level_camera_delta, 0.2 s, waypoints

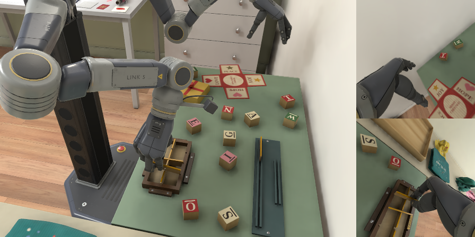R -54 578 505, -8 99 14, -36 11 -93, 0, tips 15 37 124, 23 50 126, 6 53 125, -10 43 57, -22 42 52. L 301 454 962, 0 100 0, -95 0 32, 96, tips 15 12 123, 21 -106 124, 4 -106 125, -13 -107 122, -28 -104 102. Base. Camera 626, 0 65 76, 100 1 0

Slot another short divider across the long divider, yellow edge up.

R499504497499504497501t502508498i500500500m500497498r500500500l501499501 L500500500500500500500 B500500500
